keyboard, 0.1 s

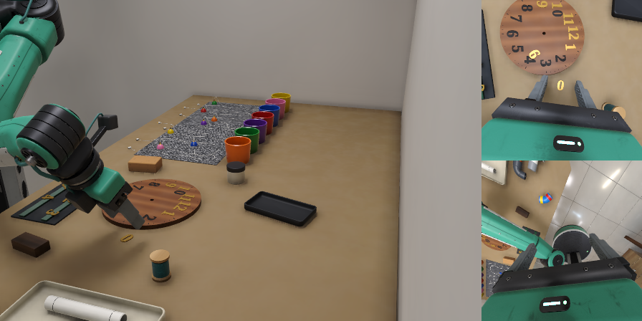R -566 135 654, 0 100 0, -96 0 -28, 110. L -208 398 691, 30 86 41, 80 0 -60, 56. Camera 444, 0 39 92, 100 1 0

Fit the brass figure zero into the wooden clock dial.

L> d1 f4
